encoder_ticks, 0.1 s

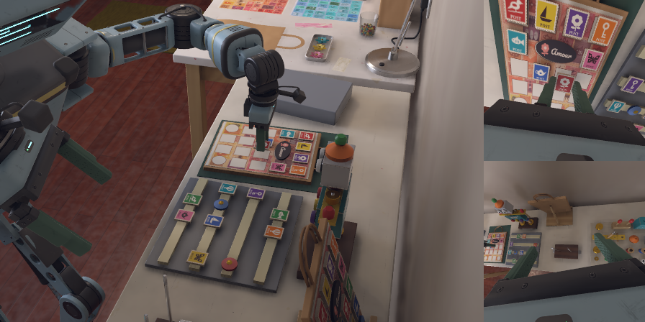R joints -15 141 75 75 118 -72 10, 609 -209 452, 54 36 -76, 50 -87 -5, 110. L joints 102 78 -72 102 87 -93 42, 456 478 60, -1 0 -100, 32 -95 -1, 33. Torso joints 387. Base. Camera 1055 -569 951, -42 66 -62, 85 53 -1
1878,3658,2898,2906,3395,1224,2157,110,3207,2932,1224,3205,3036,994,2526,33,387,0,0,2048

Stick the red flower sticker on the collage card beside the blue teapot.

1878,3658,2898,2907,3395,1224,2158,110,3202,2936,1222,3206,3034,999,2525,27,387,0,0,2048
